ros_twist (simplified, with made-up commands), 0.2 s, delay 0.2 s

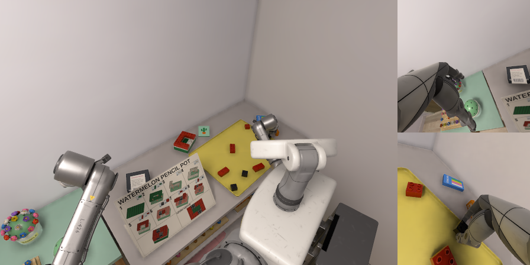R 373 -749 825, 0 0 -100, 5 -100 0, 16, tips 15 27 134, 16 73 136, 7 47 78, -11 44 70. L 606 296 1238, 0 0 -100, -100 0 0, 104, tips 9 10 133, 25 -112 135, 6 -113 135, -11 -113 131. Base. Camera 17 417 1913, 46 -57 -68, -79 -62 -1

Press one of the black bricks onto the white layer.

right_twist: {linear: {x: 0.029, y: 0.022, z: 0.112}, angular: {x: -0.01, y: 0.00, z: 0.08}}
right_gripper: {position: 0.000}
right_thumb: {thumb_x: 0.001, thumb_y: 0.014, thumb_z: -0.001}
right_index: {index_x: -0.002, index_y: -0.007, index_z: -0.002}
right_middle: {middle_x: 0.000, middle_y: 0.000, middle_z: -0.007}
right_ring: {ring_x: 0.000, ring_y: 0.000, ring_z: -0.005}
left_twist: {linear: {x: 0.000, y: -0.002, z: 0.000}, angular: {x: 0.00, y: 0.00, z: 0.00}}
left_gripper: {position: 0.104}
left_thumb: {thumb_x: 0.000, thumb_y: 0.000, thumb_z: 0.000}
left_index: {index_x: 0.000, index_y: 0.000, index_z: 0.000}
left_middle: {middle_x: 0.000, middle_y: 0.000, middle_z: 0.000}
left_ring: {ring_x: 0.000, ring_y: 0.000, ring_z: 0.000}
cmd_vel: {linear: {x: 0.000, y: 0.000}, angular: {z: 0.00}}
